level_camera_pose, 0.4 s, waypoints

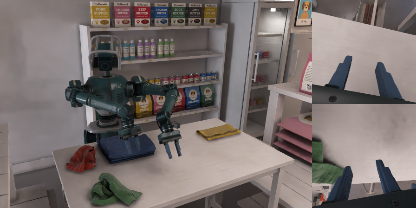R -106 688 1272, 25 93 -28, 76 0 65, 43. L 103 704 1252, 28 79 -55, -90 1 -44, 43. Base. Camera 1723, 0 33 95, 100 -1 0
R474672568525593472576500565043 L526676563528579445410501456043 B500500500

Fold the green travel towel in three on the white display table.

R473672568525593472576500565043 L525676563528579446410501456043 B509477413
